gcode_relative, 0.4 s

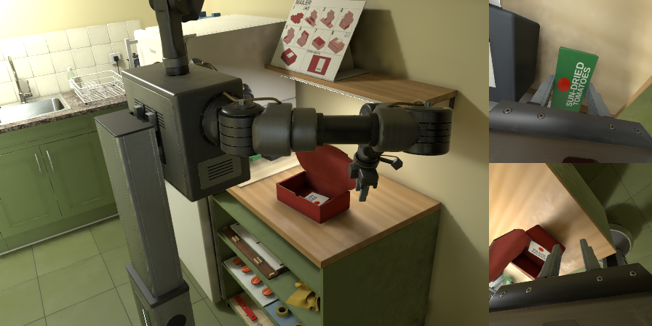R 500 -217 176, 14 25 -96, -53 -80 -28, 35. L 553 500 52, 0 -1 -100, -99 -14 0, 55. Base. Camera -369 -975 843, 47 77 -43, 83 -55 -8

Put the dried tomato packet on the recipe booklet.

T2 G91 G1 X8.4 Y-21.4 Z41.2 A0.2 B-6.5 C28.3 S44.9
